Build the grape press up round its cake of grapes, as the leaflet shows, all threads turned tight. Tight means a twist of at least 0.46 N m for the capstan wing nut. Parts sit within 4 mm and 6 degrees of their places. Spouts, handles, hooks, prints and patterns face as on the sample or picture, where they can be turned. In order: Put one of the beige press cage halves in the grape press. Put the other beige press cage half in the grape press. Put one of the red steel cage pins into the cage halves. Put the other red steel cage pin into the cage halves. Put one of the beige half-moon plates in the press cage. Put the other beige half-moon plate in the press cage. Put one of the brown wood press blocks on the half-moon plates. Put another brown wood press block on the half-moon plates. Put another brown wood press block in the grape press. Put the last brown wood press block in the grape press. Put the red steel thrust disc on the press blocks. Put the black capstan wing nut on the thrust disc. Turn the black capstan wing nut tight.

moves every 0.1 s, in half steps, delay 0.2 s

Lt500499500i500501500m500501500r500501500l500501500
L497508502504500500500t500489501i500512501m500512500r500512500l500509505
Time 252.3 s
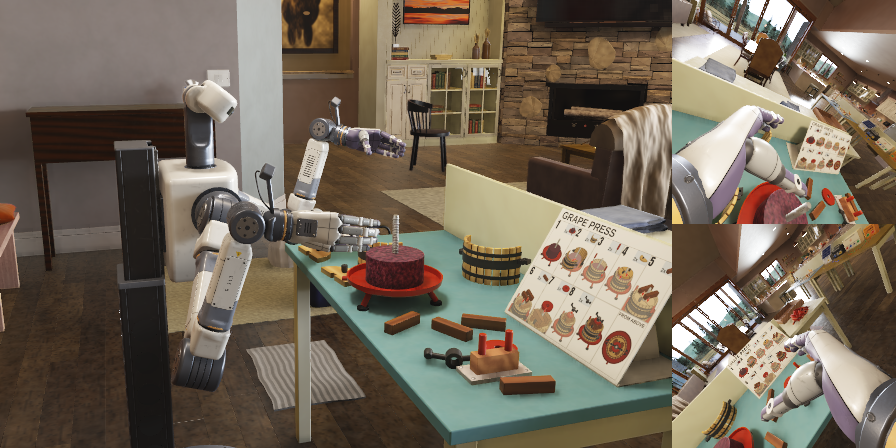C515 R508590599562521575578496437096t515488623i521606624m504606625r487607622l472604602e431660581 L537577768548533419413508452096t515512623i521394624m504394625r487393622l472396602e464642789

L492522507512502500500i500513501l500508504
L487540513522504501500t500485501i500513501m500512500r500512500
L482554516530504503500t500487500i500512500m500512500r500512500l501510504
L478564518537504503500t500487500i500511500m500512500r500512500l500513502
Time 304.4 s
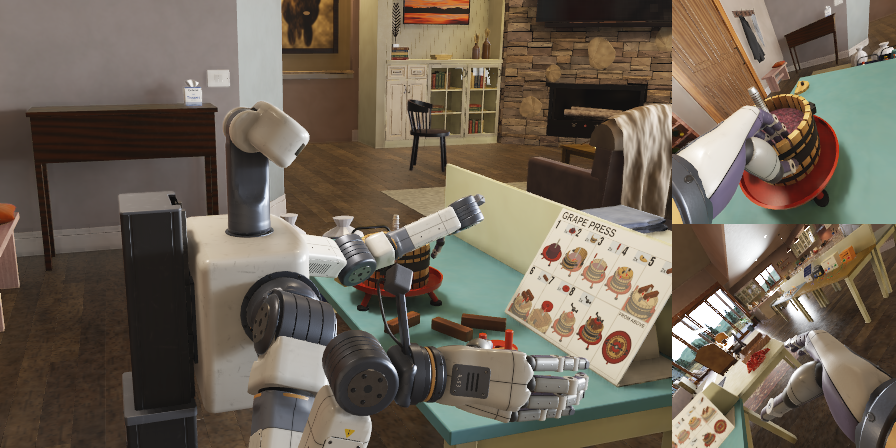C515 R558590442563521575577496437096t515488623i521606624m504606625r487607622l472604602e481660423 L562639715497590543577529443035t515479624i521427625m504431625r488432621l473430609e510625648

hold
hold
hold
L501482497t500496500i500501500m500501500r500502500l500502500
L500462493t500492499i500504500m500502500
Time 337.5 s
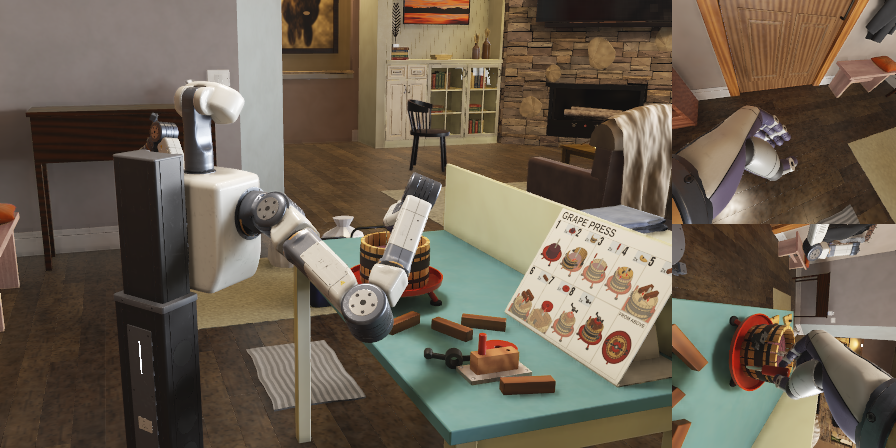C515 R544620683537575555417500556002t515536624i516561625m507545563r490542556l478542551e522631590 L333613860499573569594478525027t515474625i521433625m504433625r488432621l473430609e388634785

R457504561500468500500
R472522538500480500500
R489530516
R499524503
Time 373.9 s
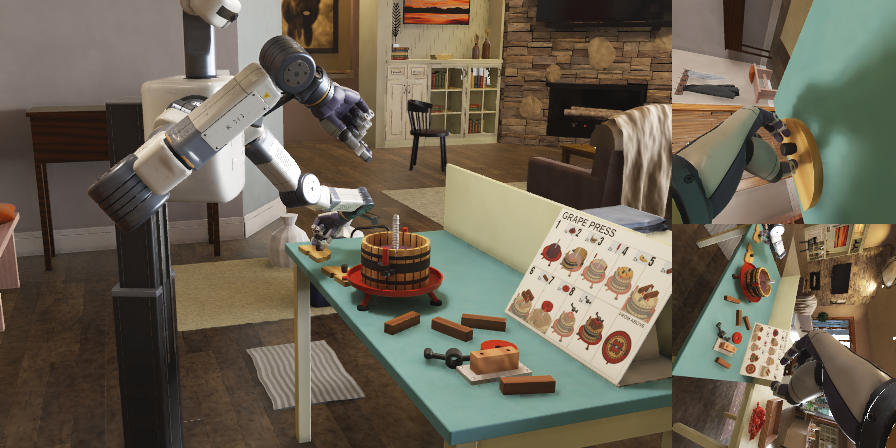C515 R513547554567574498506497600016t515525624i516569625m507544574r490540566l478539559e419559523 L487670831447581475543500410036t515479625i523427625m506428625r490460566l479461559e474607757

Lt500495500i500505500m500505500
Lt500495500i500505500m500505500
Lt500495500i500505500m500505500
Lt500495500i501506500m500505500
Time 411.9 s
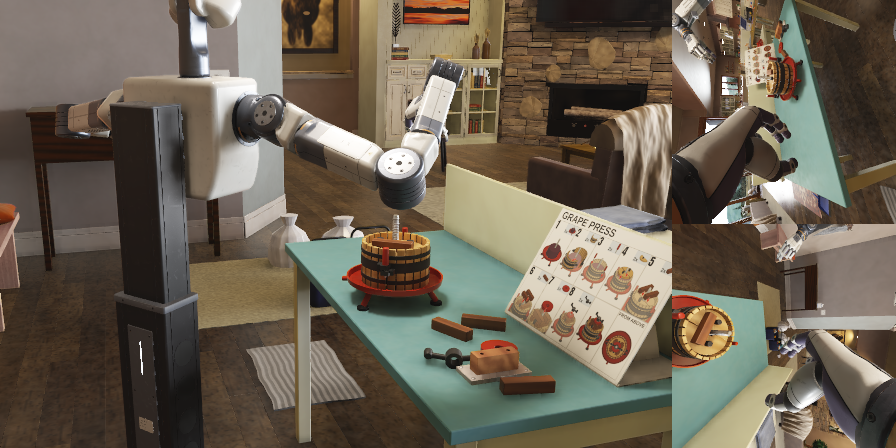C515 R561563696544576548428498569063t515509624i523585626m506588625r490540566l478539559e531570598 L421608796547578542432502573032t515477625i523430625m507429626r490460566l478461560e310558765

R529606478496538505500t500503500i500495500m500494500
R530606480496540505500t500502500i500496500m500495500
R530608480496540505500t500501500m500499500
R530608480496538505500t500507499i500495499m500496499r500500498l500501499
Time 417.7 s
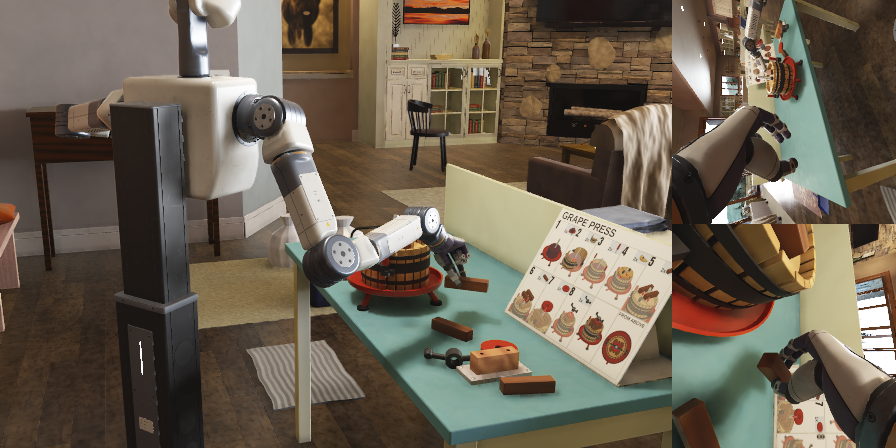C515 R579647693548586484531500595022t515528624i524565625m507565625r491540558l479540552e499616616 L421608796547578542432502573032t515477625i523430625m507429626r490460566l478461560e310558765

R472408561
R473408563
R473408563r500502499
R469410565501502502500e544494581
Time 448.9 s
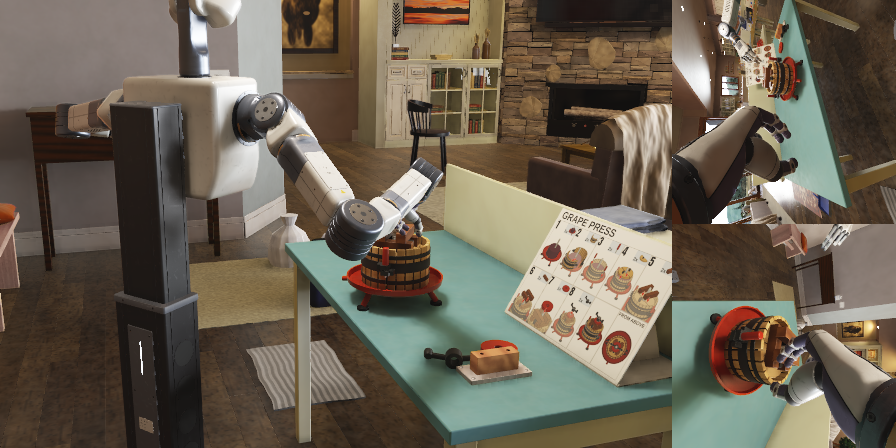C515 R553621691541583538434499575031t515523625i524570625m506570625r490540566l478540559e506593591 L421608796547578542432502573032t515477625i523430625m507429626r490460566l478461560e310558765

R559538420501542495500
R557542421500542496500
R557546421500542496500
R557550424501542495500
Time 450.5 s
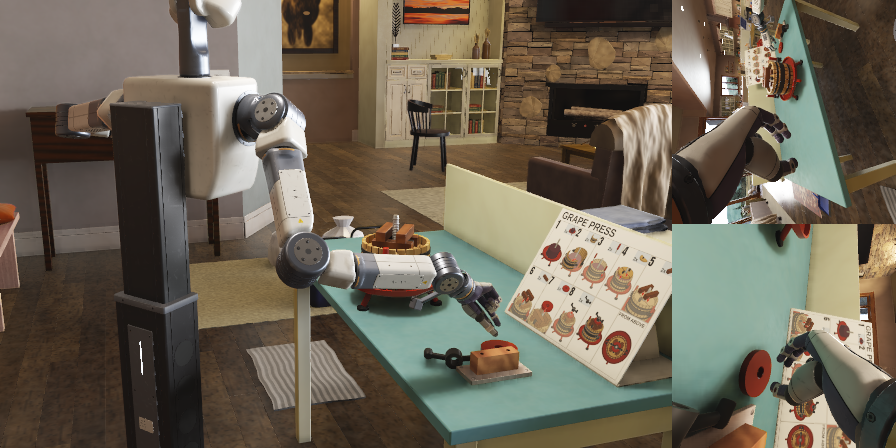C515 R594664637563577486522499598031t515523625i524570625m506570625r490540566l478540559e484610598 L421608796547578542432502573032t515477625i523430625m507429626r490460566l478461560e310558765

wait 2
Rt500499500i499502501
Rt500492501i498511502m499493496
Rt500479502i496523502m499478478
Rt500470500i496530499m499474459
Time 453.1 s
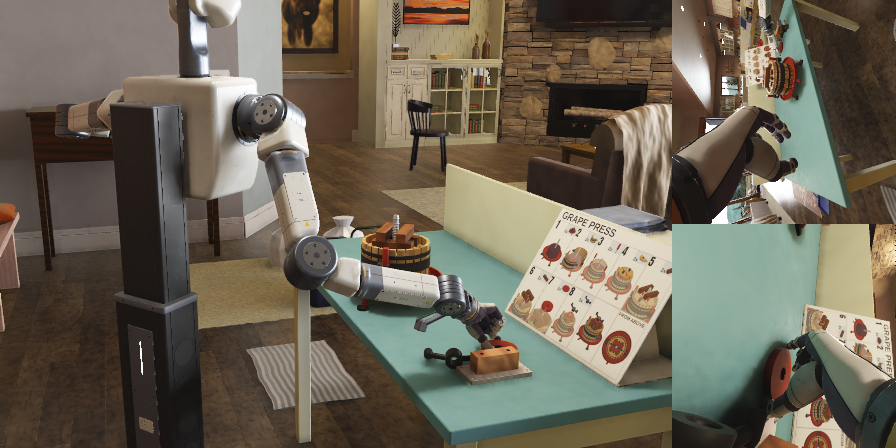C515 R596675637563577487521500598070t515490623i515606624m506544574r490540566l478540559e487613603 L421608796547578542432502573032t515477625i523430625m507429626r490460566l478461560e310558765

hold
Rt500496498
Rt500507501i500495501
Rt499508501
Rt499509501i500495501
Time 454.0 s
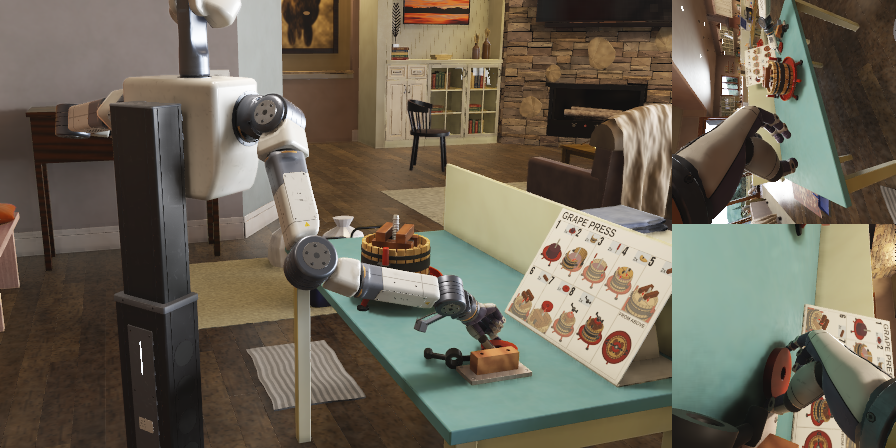C515 R596675636563577487521500598056t515498624i515596625m506544574r490540566l478540559e487613603 L421608796547578542432502573032t515477625i523430625m507429626r490460566l478461560e310558765

Rt501519501i501483502m500500498r500500498l501500499
Rt501533499i501471500m500500497r500500497l501500497
Rt502537497i502466498m500500497
R500494500m500500497r500500497
R499478503m500500497r500500497l500500498
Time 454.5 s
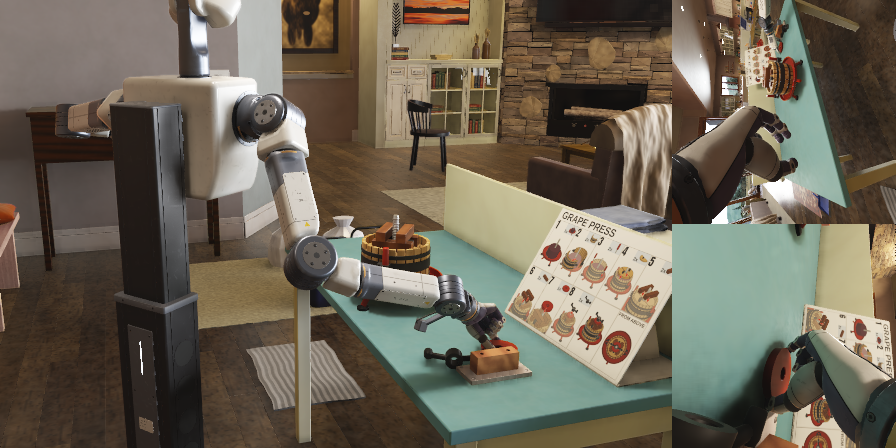C515 R596675636563577487521500598053t515500624i515593626m506544572r490540563l479540557e487613603 L421608796547578542432502573032t515477625i523430625m507429626r490460566l478461560e310558765

R493456511500494500500m500500497l500500498
R481432530499484498500t500535497m500500497r500500497l500501498
R465418550500476500500
R456412562500470500500t499535497m500500497r500501497l500501498
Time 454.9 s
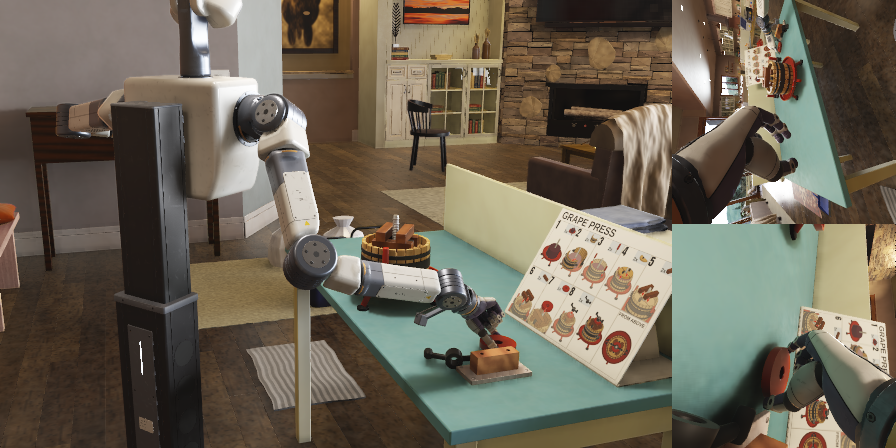C515 R595668639563577489516500599053t517501625i516593626m506544568r490540560l479540554e486611599 L422608796547578542432502573032t515477625i523430625m507429626r490460566l478461560e310558765

R454414567500466500500
R455418572500464500500m500500497l500501498
R453420573500464500500t498535497r500501499
R451420574502462499500
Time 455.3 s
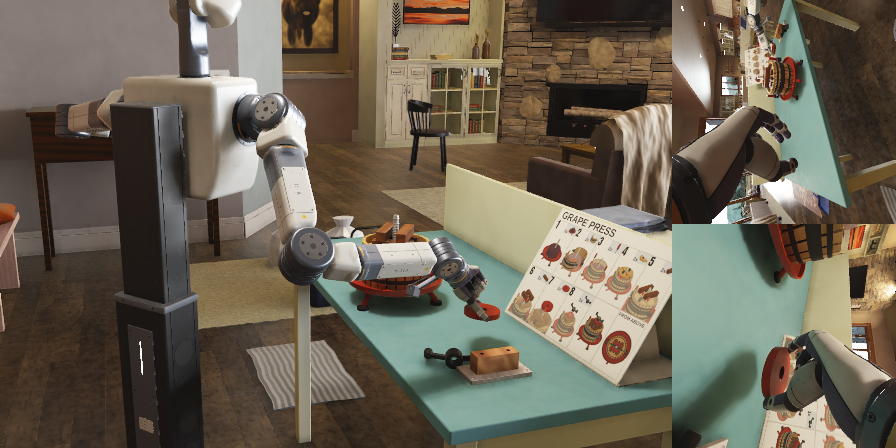C515 R586652653564577503494501600053t517500625i516593626m506544565r490541558l478541552e486605592 L421608796547578542432502573032t515477625i523430625m507429626r490460566l478461560e310558765

R451422574502462499500m500501499r499501499l500500499
R452424576500462500500
R451428577501462502500
R449430578501460502500r500501499
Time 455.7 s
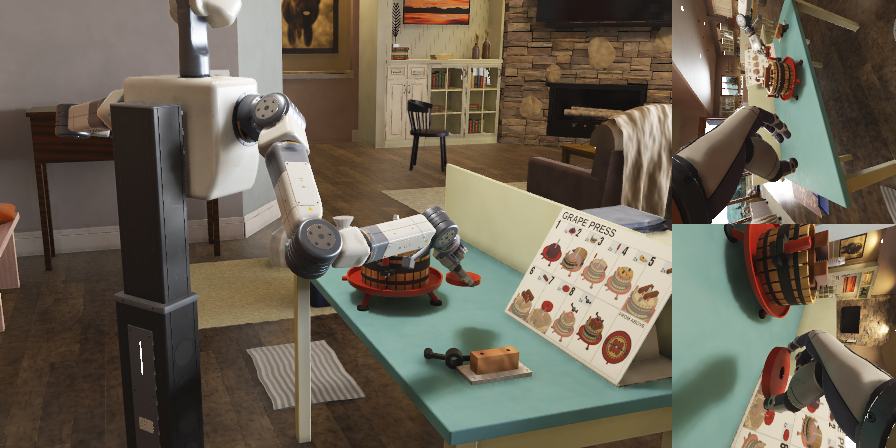C515 R576637668561576520469501595053t516500625i516593626m506545563r490542556l478542551e491600589 L421608796547578542432502573032t515477625i523430625m507429626r490460566l478461560e310558765

R449434578500460500500
R448436580500458500500
R448440580500460500500
R447444583503458501500
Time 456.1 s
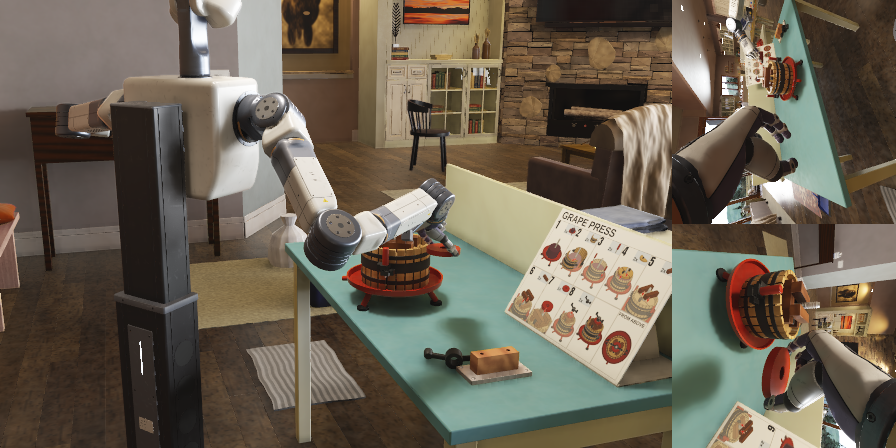C515 R566624685553577535444501583053t516500625i516593626m506545563r490543556l478542551e502595590 L421608796547578542432502573032t515477625i523430625m507429626r490460566l478461560e310558765

R449448582503458501500
R449452582501460502500
R449454582500460500500
R449458582500460500500
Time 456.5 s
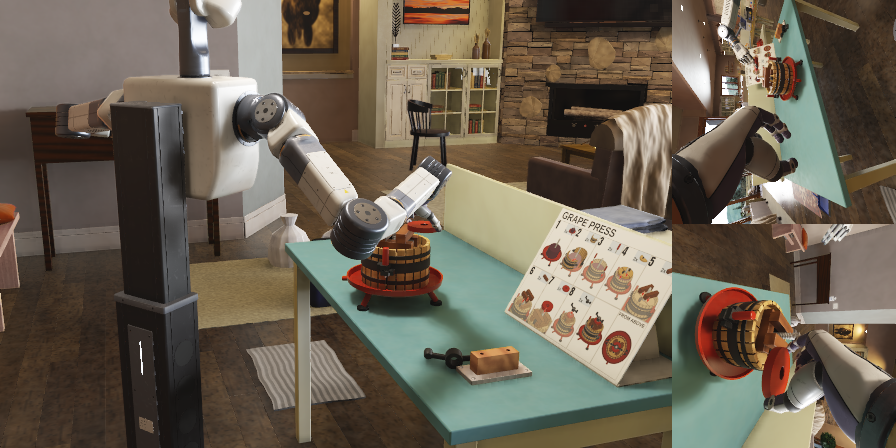C515 R555614702541577550423500564053t516500625i516593626m506545563r490543556l478542551e516591597 L421608796547578542432502573032t515477625i523430625m507429626r490460566l478461560e310558765

R451464581502460499500
R453476577501462502500
R461490563501468502500
R478512537500480500500
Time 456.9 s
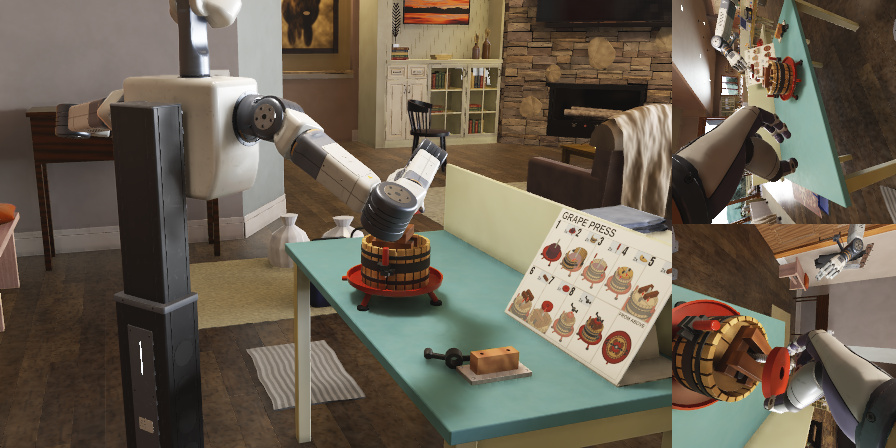C515 R544608719526577559408500540053t516500625i516593626m506545563r490543556l478542551e531584608 L421608796547578542432502573032t515477625i523430625m507429626r490460566l478461560e310558765

R489524513
R496518500
hold
hold
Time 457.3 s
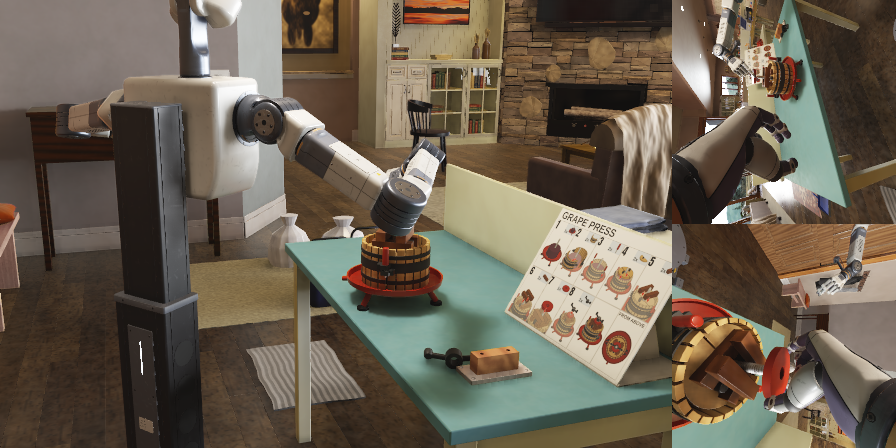C515 R541611724521577560405500532053t515500625i516593626m506545563r490543556l478542551e533586614 L421608796547578542432502573032t515477625i523430625m507429626r490460566l478461560e310558765

hold
hold
hold
hold
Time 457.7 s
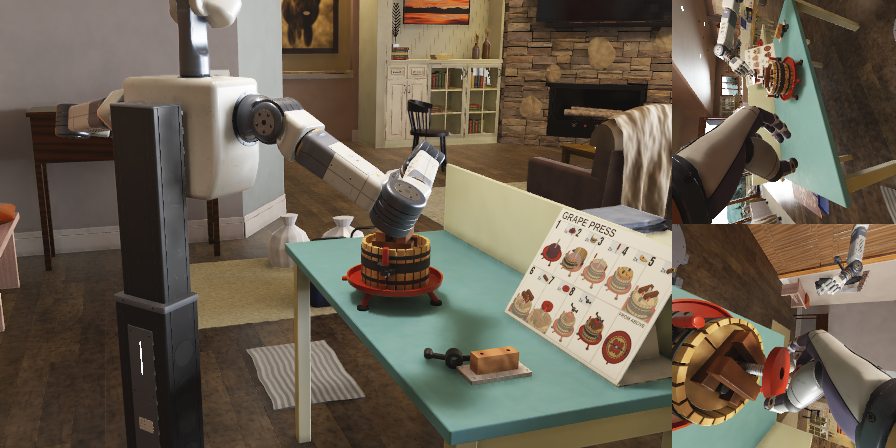C515 R541611724521577561405500532053t515500625i516593626m506545563r490543556l478542551e533586614 L421608796547578542432502573032t515477625i523430625m507429626r490460566l478461560e310558765

hold
R501506497505500501500
R503516498508500502500
R503526498
R502528499
R499534498
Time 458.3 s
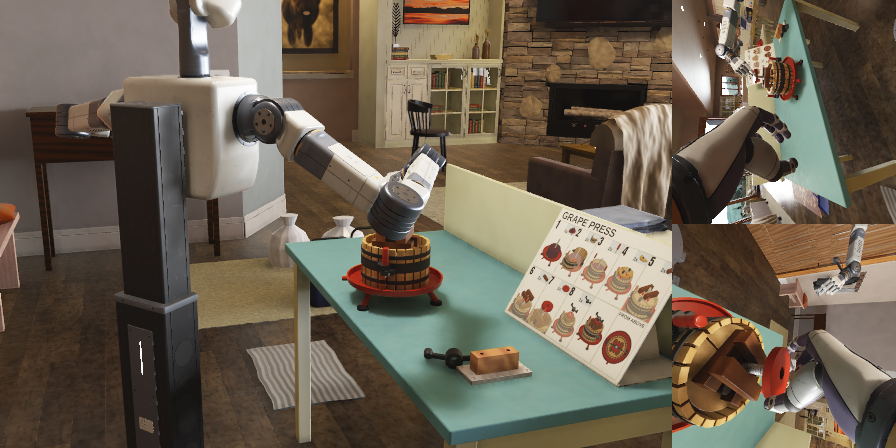C515 R542613724520575563405498532053t515500625i516593626m506545563r490543556l478542551e531589613 L421608796547578542432502573032t515477625i523430625m507429626r490460566l478461560e310558765

R497534499
R497528499
R497520499
hold
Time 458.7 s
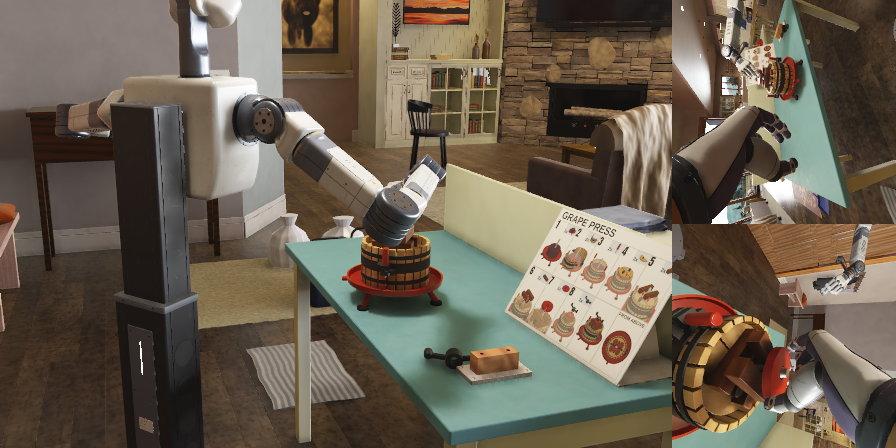C515 R542621724520575563405498532053t515500625i516593626m506545563r490543556l478542551e529591613 L421608796547578542432502573032t515477625i523430625m507429626r490460566l478461560e310558765

R499502498
hold
hold
hold
R500500500t500518500i501483501
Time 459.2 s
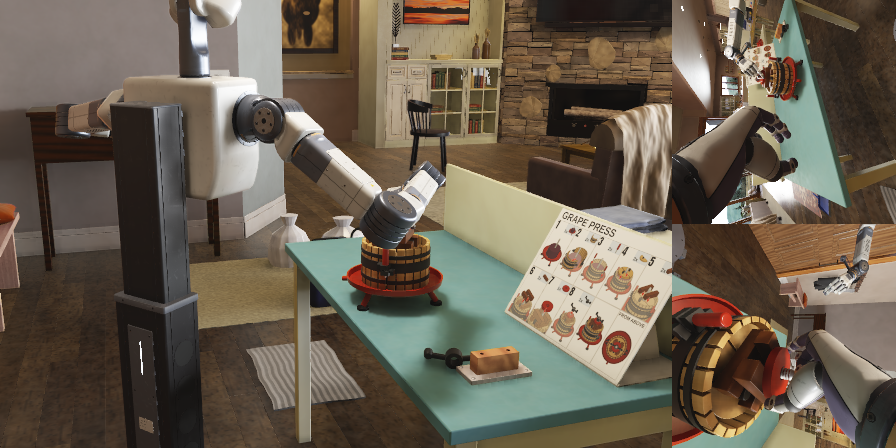C515 R542623724520575563405498532056t515499624i516594625m506545563r490543556l478542551e528592613 L421608796547578542432502573032t515477625i523430625m507429626r490460566l478461560e310558765

Rt501500500i500499500
Rt500498500i500502500
Rt500496500i500504500
Rt500494500i500506500m500499503r500499502l500499501
Ri500505500m500499506r500497503l501497503
Rt500497500r500498506l501498505
Ri499500500m500500506r500499504
R499494498m500500505r500500503
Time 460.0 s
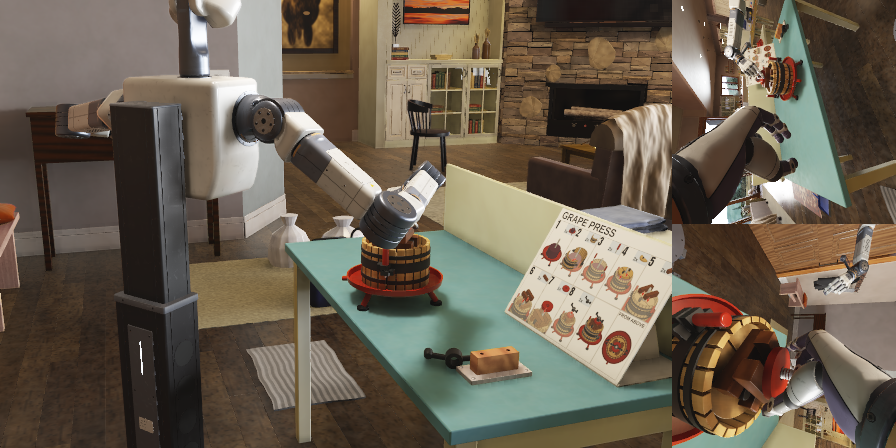C515 R542623724520575563405498532065t515492624i516601625m506544568r490540559l478539554e528592613 L421608796547578542432502573032t515477625i523430625m507429626r490460566l478461560e310558765

R500484496m500500504r500500502l500501503
R498468492m500500503r500500502
R497452490r500500502
R496440489r500500502l500500501
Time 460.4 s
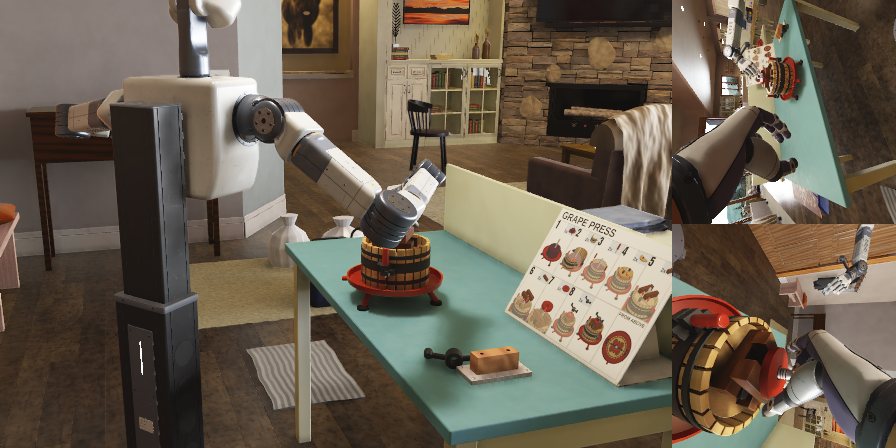C515 R542620723520575563405498532065t515492624i515601625m506544573r490540563l478540557e529591612 L421608796547578542432502573032t515477625i523430625m507429626r490460566l478461560e310558765

R497438490r500500502
R499444494r500500502l500499501
R499456498
R500474500
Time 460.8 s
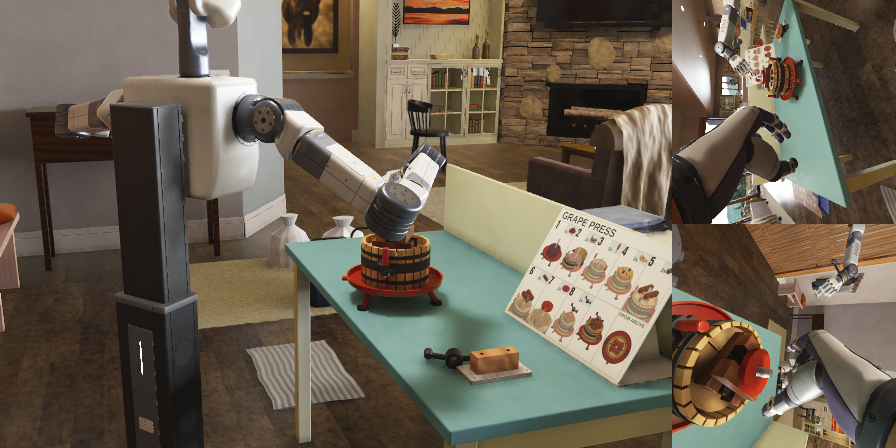C515 R541608721520575563405498532065t515492624i515601625m506544574r490540565l478540559e531586610 L421608796547578542432502573032t515477625i523430625m507429626r490460566l478461560e310558765

R500488500l501500501
hold
hold
hold
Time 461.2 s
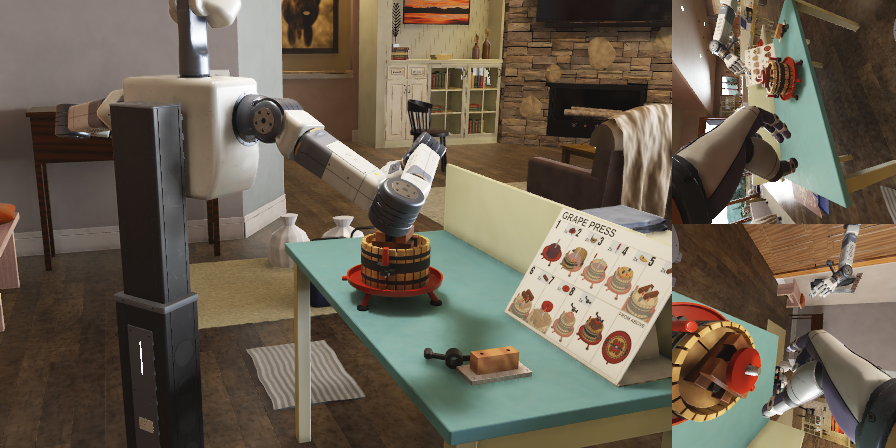C515 R541604721520575563405498532065t515492624i515601625m506544574r490540566l479539560e532584611 L421608796547578542432502573032t515477625i523430625m507429626r490460566l478461560e310558765

B500500503
B500500511
B500500523
B500500536
B500500548
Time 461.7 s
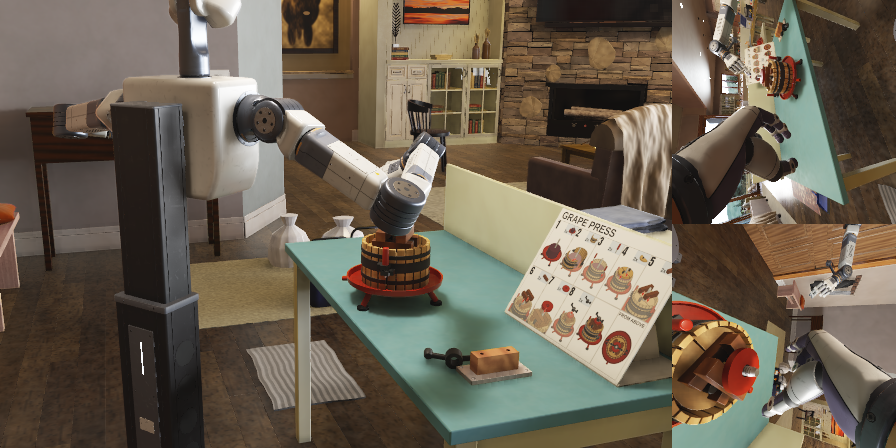C515 R539604725518575564404498529065t515492624i515601625m506544574r490540566l479539560e534584615 L417608796546578544429502571032t515477625i523430625m507429626r490460566l478461560e307558761

B500500557
B500500564
B500500570
B500500573
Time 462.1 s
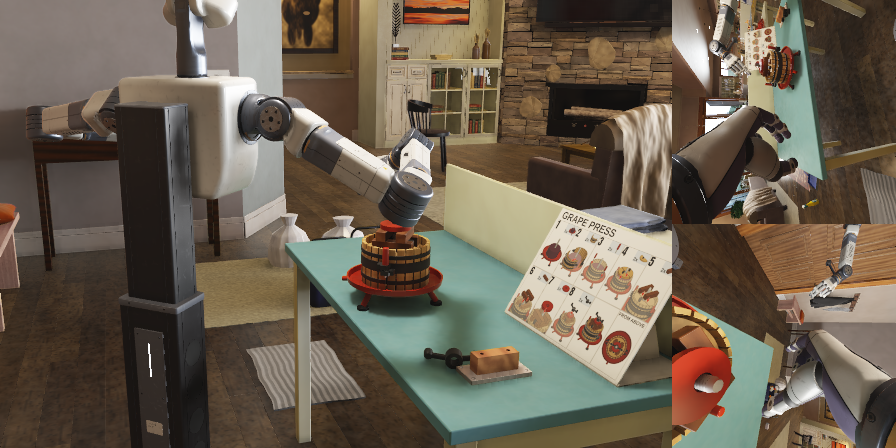C515 R527604746507575566401498512065t515492624i515601625m506544574r490540566l479539560e540584636 L394608796538578551418502558032t515477625i523430625m507429626r490460566l478461560e292558742

B500500575
B500500575
B500500572
B500500568
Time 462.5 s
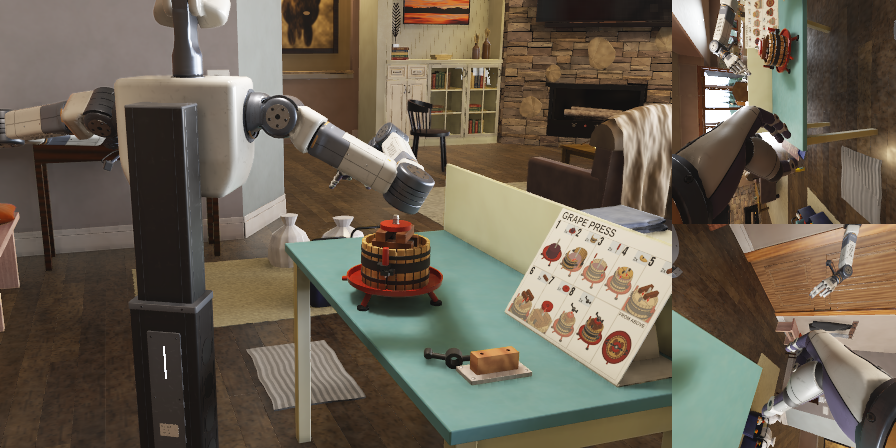C515 R505604770492575566401498490065t515492624i515601625m506544574r490540566l479539560e543584666 L365608788525578558407502538032t515477625i523430625m507429626r490460566l478461560e277558713

B500500561
B500500553
B500500542
B500500531
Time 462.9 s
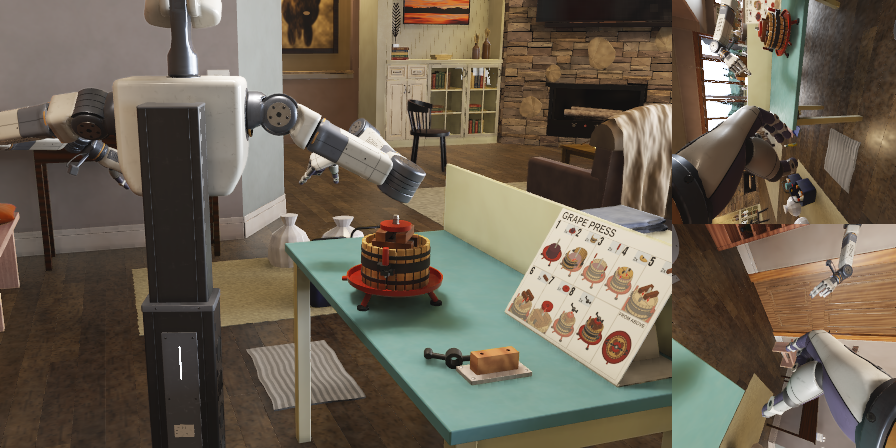C515 R483604786480575563404498471065t515492624i515601625m506544574r490540566l479539560e540584691 L342608777514578562402502520032t515477625i523430625m507429626r490460566l478461560e270558687

B500500518
B500500507
hold
hold
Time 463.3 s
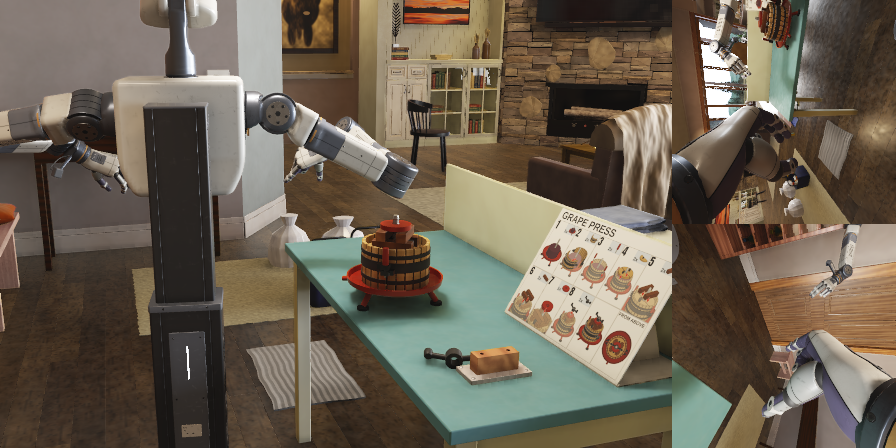C515 R475604791475575562406498465065t515492624i515601625m506544574r490540566l479539560e538584700 L334608773510578562401502513032t515477625i523430625m507429626r490460566l478461560e269558678

hold
hold
hold
Ri502501500m499500505
Rt500498499i505503499m499503523
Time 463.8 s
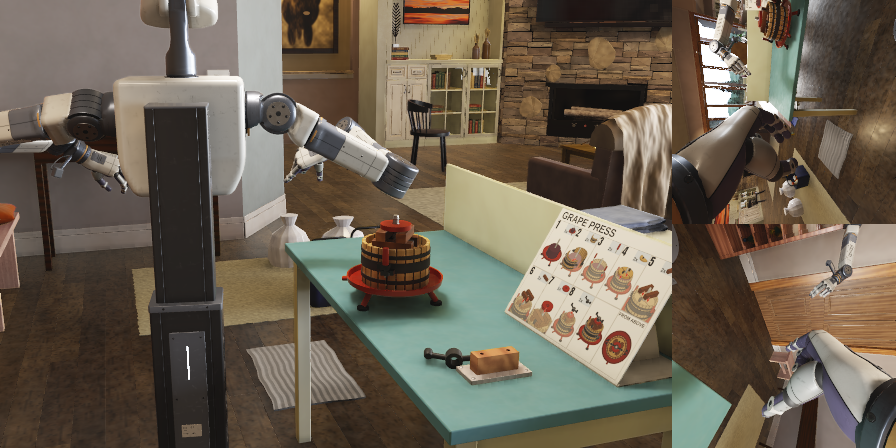C515 R475604790475575562406498465065t515492624i515601625m506544574r490540566l479539560e538584699 L335608773510578562401502513032t515477625i523430625m507429626r490460566l478461560e269558678

Rt500497499i507504499m499525543
Rt500496499i507504499m500551544
Rm501558526
Rm502536507
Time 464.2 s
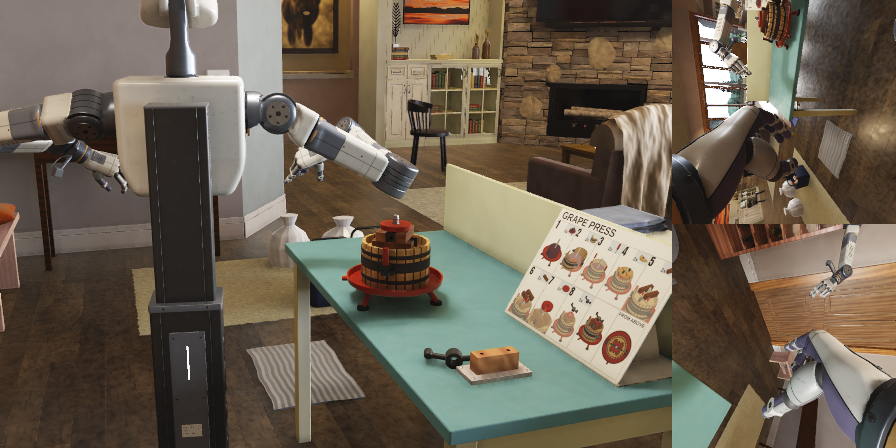C515 R475604790475575562406498465072t515490624i520601626m505555609r490540566l479539560e538584700 L335608773510578562401502513032t515477625i523430625m507429626r490460566l478461560e269558678

Rm501518500
hold
R503500501500502500500t500506501i500494500m500491500
R508498505499510498500t500511501i500489500
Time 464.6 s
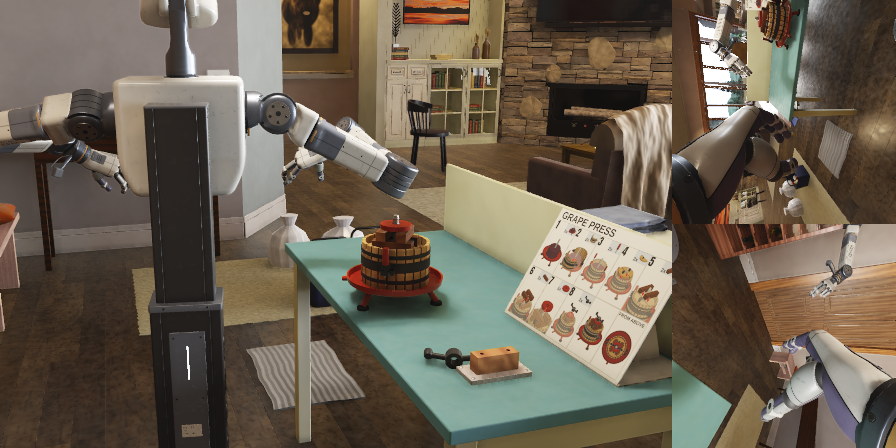C515 R475604790475575562406498465096t515488623i524603625m506604625r490540566l479539560e538584700 L335608773510578562401502513032t515477625i523430625m507429626r490460566l478461560e269558678

R515496510495518496500t500515501i500489500m500489500
R524492513494528494500t500513500i500490499m500488500
R532490518493536492500t500512500i500489500m500488500
R535492516493540492500t500513500i500488500m500488500
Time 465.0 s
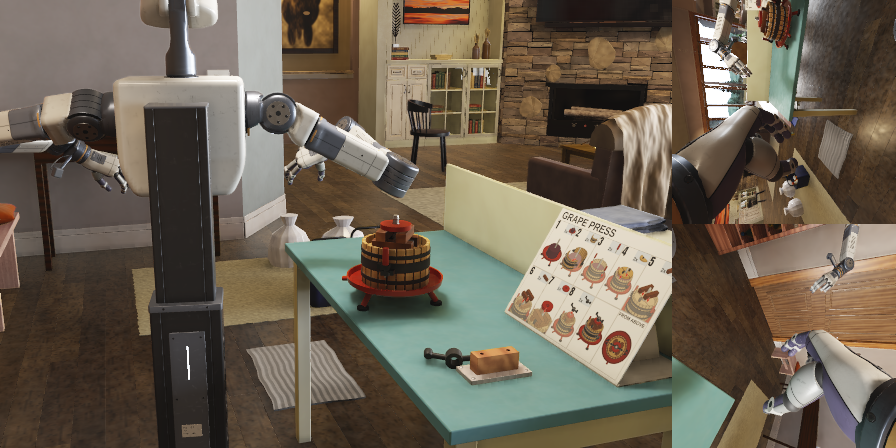C515 R477604792482576562404499473076t515501624i523592625m506593625r490540566l479539560e539582699 L335608773510578562401502513032t515477625i523430625m507429626r490460566l478461560e269558678

R536490513491540494500t500512500i500488500m500488500
R538490509492540495500t500511500i500488500m500488500
R539490507493540497500t500509500i500488500m500488500
R542492503495540499500t500509500i500495500m500495500
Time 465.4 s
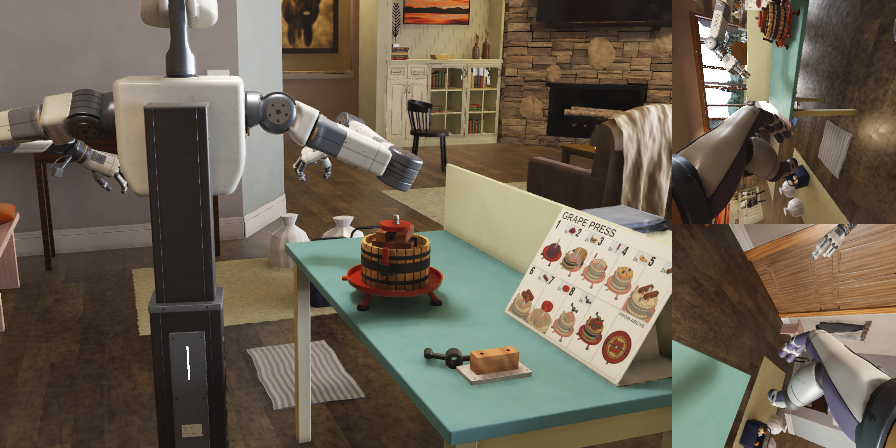C515 R485602795502580560400503500046t515516624i523577625m506577625r490540566l479539560e542578697 L335608773510578562401502513032t515477625i523430625m507429626r490460566l478461560e269558678

R540490501495540499500t500504500i500495500m500495500
R541490498493540500500t500503500
R543490497493540500500t500502499m500498499
R545492494494540501500t501513497i499494499m500494498r500500498l500500498
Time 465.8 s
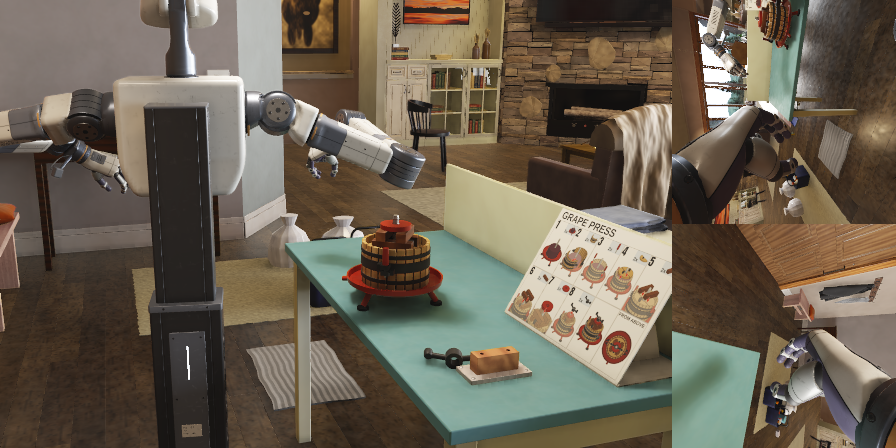C515 R494600795519583553404505527028t515524624i523568625m506568625r490540566l479539560e542577694 L335608773510578562401502513032t515477625i523430625m507429626r490460566l478461560e269558678

R546492491497542502500t501506499i500497499m500497499r500500499l500500499
R546494486497542502500t501512497i499494498m500494498r500501498l500500498
R543494486495540503500t499495502i501503501m500503502r500500501l500500501
R545494485495540503500m500504502
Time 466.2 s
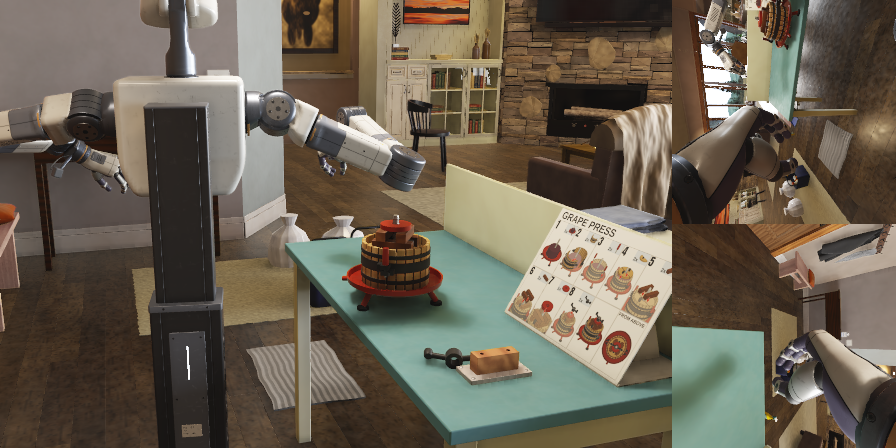C515 R504599793532585543415505553015t516533623i523563625m506563624r490540565l479539559e541580691 L335608773510578562401502513032t515477625i523430625m507429626r490460566l478461560e269558678

R545496482496540505500
R546496479498540504500
R546498475498540504500
R547498474498542504500
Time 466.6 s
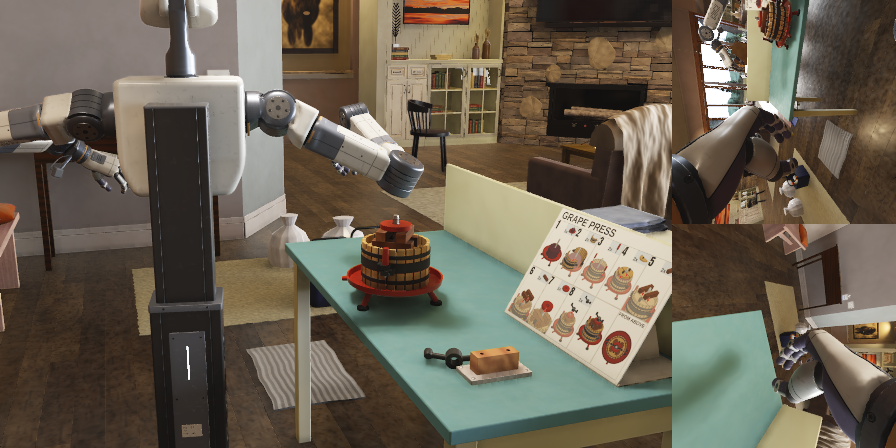C515 R513598789539587530433504574023t515528625i524566626m506566626r490540566l479539559e540583687 L335608773510578562401502513032t515477625i523430625m507429626r490460566l478461560e269558678

R546500472497540507500
R545500470497540507500
R544502469499540505500
R547502465499542505500
